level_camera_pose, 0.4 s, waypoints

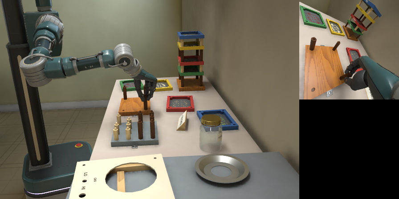R -38 398 1155, 2 100 1, 70 -2 71, 6, tips 15 38 124, 24 59 125, 5 57 124, -10 43 56, -22 42 51. Base. Camera 469, -1 33 94, 100 4 0
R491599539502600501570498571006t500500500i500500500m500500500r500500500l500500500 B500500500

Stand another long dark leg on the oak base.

R490600538501600501570499571000t502518493i499491497m500492496
